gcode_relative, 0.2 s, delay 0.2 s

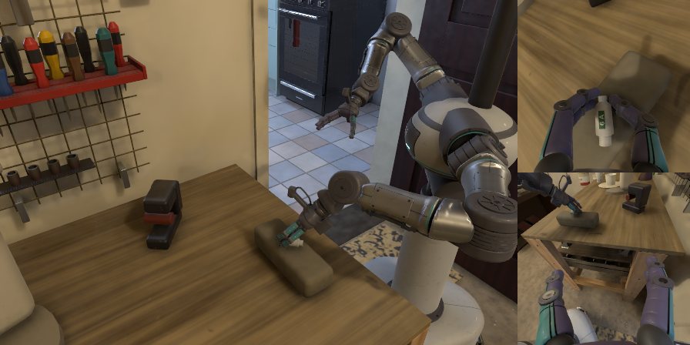R 306 -9 133, 44 79 -43, 87 -48 0, 83, tips 0 -50 96, 8 49 97, -8 49 97. L 394 352 64, 67 7 -73, -19 -95 -26, 11, tips 0 11 95, 8 -9 96, -8 -12 97. Camera 327 932 588, 16 -83 -54, -98 -18 -2

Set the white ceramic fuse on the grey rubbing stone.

T2 G91 G1 X-0.1 Y0.2 Z1.1 A0.0 B0.0 C0.0 S12.6
T2 M100 (thumb) 0.0 3.5 0.4
T2 M100 (index) 0.0 -2.1 0.0
T2 M100 (middle) 0.0 -3.0 0.0
